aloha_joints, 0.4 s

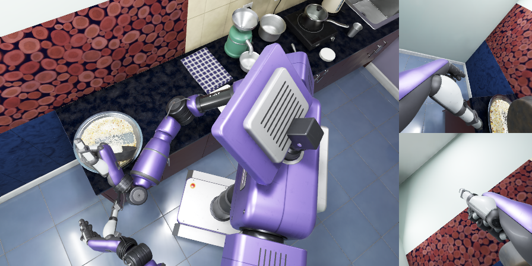R joints 55 -7 -86 78 122 107 -30, 833 124 464, 99 15 7, 10 -86 50, 0, tips 114 167 140, 40 83 106, 9 76 91, -21 72 80, -48 56 82. L joints 2 48 -25 124 14 -48 125, 703 296 165, 47 -75 -46, -70 -64 33, 168, tips 26 19 216, 37 -182 218, 7 -183 219, -22 -184 213, -49 -181 180. Torso joints 709. Camera 319 353 1549, 1 -40 -92, -97 -22 9
[0.027, 0.833, -0.439, 2.168, 0.246, -0.841, 2.174, 1.00, 0.026, 0.019, 0.216, 0.037, -0.182, 0.218, 0.007, -0.183, 0.219, -0.022, -0.184, 0.213, -0.049, -0.181, 0.180, 0.968, -0.119, -1.494, 1.362, 2.121, 1.866, -0.519, 0.00, 0.114, 0.167, 0.140, 0.040, 0.083, 0.106, 0.009, 0.076, 0.091, -0.021, 0.072, 0.080, -0.048, 0.056, 0.082, 0.709]

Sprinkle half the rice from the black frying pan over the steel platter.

[0.026, 0.832, -0.440, 2.168, 0.244, -0.840, 2.174, 1.00, 0.026, 0.018, 0.216, 0.037, -0.182, 0.218, 0.007, -0.183, 0.219, -0.022, -0.184, 0.213, -0.049, -0.181, 0.180, 0.941, -0.110, -1.560, 1.395, 1.986, 1.776, -0.681, 0.00, 0.112, 0.168, 0.140, 0.040, 0.085, 0.105, 0.009, 0.079, 0.092, -0.022, 0.074, 0.081, -0.048, 0.056, 0.081, 0.710]
